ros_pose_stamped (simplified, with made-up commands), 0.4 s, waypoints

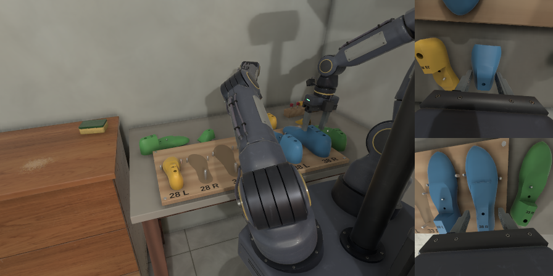R 344 -237 90, 2 10 -99, -17 -98 -11, 66. L 622 -126 43, 11 -3 -99, 21 98 0, 53. Base. Camera -195 458 499, 79 -38 -49, -45 -89 -3
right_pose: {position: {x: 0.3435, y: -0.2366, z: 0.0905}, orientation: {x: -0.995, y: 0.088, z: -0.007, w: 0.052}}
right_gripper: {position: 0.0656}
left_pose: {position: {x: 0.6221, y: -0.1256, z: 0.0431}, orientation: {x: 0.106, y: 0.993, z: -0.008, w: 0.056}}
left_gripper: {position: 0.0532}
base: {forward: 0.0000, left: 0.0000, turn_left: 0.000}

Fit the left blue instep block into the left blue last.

right_pose: {position: {x: 0.3520, y: -0.2491, z: 0.1218}, orientation: {x: -0.993, y: 0.106, z: -0.004, w: 0.044}}
left_pose: {position: {x: 0.5761, y: -0.1238, z: 0.1072}, orientation: {x: -0.183, y: 0.982, z: 0.009, w: 0.053}}
left_gripper: {position: 0.0435}
base: {forward: 0.0001, left: 0.0000, turn_left: 0.000}
